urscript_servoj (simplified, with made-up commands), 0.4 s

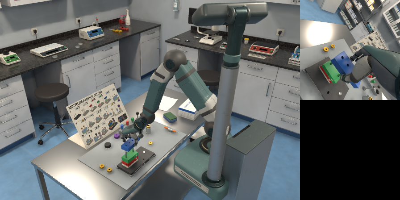R joints -17 34 130 -21 -12, 509 143 168, 6 -12 -99, 90 44 0, 31, tips 16 14 124, 16 75 125, 6 45 63. Torso joints 840. Base. Camera -471 875 1125, 65 -58 -49, -67 -74 0
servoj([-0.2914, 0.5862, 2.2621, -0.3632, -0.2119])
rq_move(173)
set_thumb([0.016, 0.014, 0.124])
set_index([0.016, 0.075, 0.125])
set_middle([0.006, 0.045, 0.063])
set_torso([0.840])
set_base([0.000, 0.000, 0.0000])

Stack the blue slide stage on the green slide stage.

servoj([-0.2809, 0.6195, 2.2647, -0.4145, -0.1244])
rq_move(214)
set_thumb([0.015, 0.025, 0.123])
set_index([0.016, 0.065, 0.123])
